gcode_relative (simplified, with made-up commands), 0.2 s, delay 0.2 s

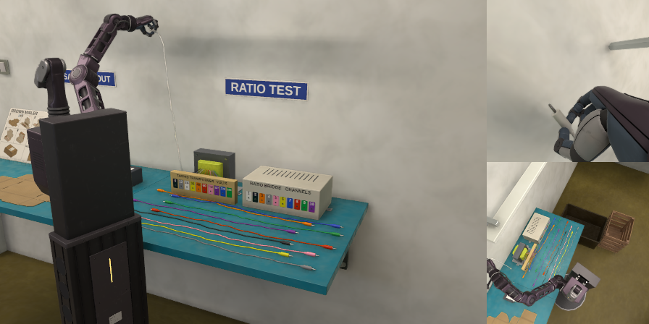R 296 -598 700, -7 -76 -65, -19 -63 75, 2, tips 16 29 91, 16 48 91, 6 38 53, -9 36 47, -18 35 43. Base. Camera -1280 645 724, 62 -72 -30, -76 -65 0

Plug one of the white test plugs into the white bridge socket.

G91 G1 X-6.7 Y46.8 Z-0.4 A-0.4 B0.8 C-3.3 S0.0
M100 (thumb) 0.7 3.3 -1.4
M100 (index) 0.9 -2.9 -1.9
